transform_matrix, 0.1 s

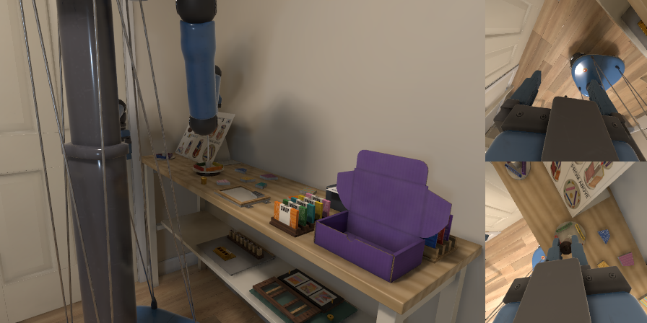R 520 -7 1096, 33 28 -90, 64 -77 0, 23. L 343 360 922, 0 0 -100, -10 -99 0, 94. Base. Camera -772 -723 1253, 90 38 -23, 39 -92 2
right matrix: 0.689 0.644 0.334 0.520 0.580 -0.765 0.280 -0.007 0.436 0.001 -0.900 1.096; gripper: 0.023
left matrix: 0.995 -0.100 0.002 0.343 -0.100 -0.995 0.001 0.360 0.002 -0.001 -1.000 0.922; gripper: 0.094
base: 0.000 0.000 0.000

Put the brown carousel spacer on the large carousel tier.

right matrix: 0.686 0.644 0.339 0.519 0.579 -0.765 0.281 -0.006 0.441 0.004 -0.898 1.086; gripper: 0.000
